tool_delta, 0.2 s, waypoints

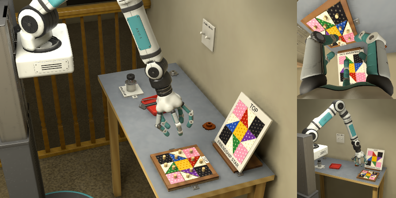R 103 919 1283, 31 94 -11, 82 -21 53, 75, tips 0 -45 146, 43 -14 146, 27 38 146, -26 36 146, -43 -14 146. Base. Camera 1060, 0 53 85, 100 0 0

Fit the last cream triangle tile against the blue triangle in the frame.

R505496474490489500521t500489500i511496500m507510500r493510500l489496500 B500500500
